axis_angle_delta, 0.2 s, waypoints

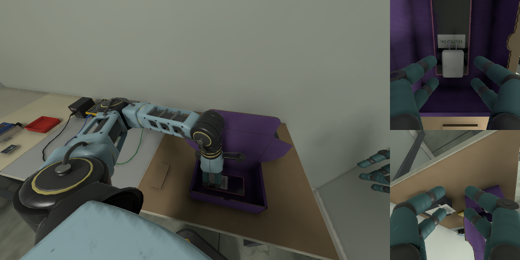R 502 -251 187, 0 43 -90, -100 8 4, 26, tips 19 -21 131, 19 21 131, -19 21 131, -19 -21 131. L 331 105 75, 6 -16 -98, -93 -37 0, 49, tips 19 33 131, 19 -33 131, -19 -33 131, -19 33 131. Base. Camera 120 45 511, 58 39 -72, 56 -83 0

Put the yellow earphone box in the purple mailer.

right position: 0.0 0.0 0.0; gripper: 2.6; thumb: 0.0 -0.1 0.0; index: 0.0 0.0 0.0; middle: 0.0 0.0 0.0; ring: 0.0 0.0 0.0
left position: -0.9 -0.9 6.8; rotation: -0.91 -0.08 0.42 1.2; gripper: 5.1; thumb: 0.0 0.0 0.0; index: 0.0 -0.1 0.0; middle: 0.0 -0.1 0.0; ring: 0.0 0.2 0.0
